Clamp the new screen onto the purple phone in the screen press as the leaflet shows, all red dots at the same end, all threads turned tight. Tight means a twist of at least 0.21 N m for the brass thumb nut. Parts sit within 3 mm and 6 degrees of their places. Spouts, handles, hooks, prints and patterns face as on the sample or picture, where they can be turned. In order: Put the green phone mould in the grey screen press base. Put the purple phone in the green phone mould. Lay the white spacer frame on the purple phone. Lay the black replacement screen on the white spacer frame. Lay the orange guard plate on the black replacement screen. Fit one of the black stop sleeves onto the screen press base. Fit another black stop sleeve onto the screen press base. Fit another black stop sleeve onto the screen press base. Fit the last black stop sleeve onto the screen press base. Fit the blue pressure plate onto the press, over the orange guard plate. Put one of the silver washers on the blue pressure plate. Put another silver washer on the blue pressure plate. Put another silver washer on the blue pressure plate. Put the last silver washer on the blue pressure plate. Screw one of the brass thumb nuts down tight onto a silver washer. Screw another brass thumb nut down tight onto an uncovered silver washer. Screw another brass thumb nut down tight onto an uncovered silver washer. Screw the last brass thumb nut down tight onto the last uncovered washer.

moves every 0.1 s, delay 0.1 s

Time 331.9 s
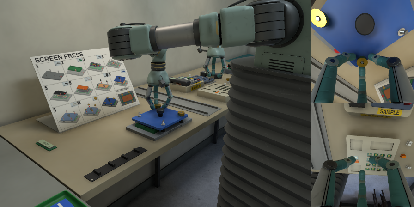C520 R578579582500600500592500539038t500473647i523513647m476514647e648507573 L504594506499600499430499428035t500526647i523487646m478488647e481524441

L501499499500459500500
hold
hold
hold
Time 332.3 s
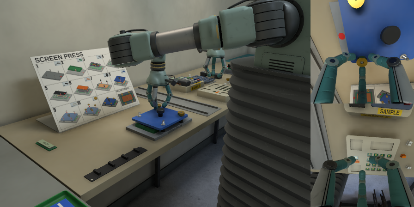C520 R578579582500600500592500539038t500473647i523513647m476514647e648507573 L504594506500600499478499403035t500526647i523487646m478488647e481529440

hold
hold
Lt500496500i497501500m504502500
Lt500495500i496502500
Lt500495500m504502500
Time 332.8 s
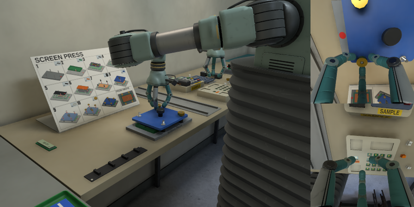C520 R578579582500600500592500539038t500473647i523513647m476514647e648507573 L504594506500600499479499402034t500525647i522487646m479488647e481529440

Lt500495500i496502500m504502500
Lt500495500i496502500m505503500
Lt500497500m500500499
Lt500498499i498502499m504502498
